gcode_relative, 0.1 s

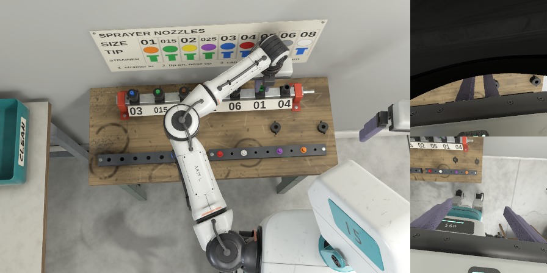R 300 -100 494, 0 0 -100, 0 -100 0, 128. L 542 147 112, 0 0 -100, 11 -99 0, 18. Base. Camera 46 279 1399, 25 2 -97, 6 -100 -1

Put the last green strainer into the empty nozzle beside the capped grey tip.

T2 G91 G1 X0.0 Y0.0 Z0.0 A0.0 B0.0 C0.0 S33.3
